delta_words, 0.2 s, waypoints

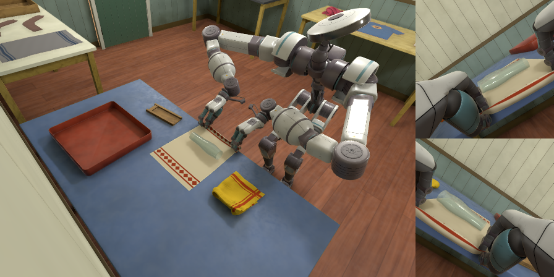R 62 864 986, -31 89 -32, -63 -45 -63, 4, tips 22 51 151, 30 69 154, 6 82 153. L 208 865 839, -32 89 -32, 63 46 63, 4, tips 22 -49 151, 29 -70 154, 6 -78 154. Base. Camera 877, 5 70 71, 100 -8 0

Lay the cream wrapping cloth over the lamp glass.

R near 1 tipaway 0 close 4t501510496i499490497m500499500 L up 1 tipaway 0 close 4t500498500i500504499m500500500
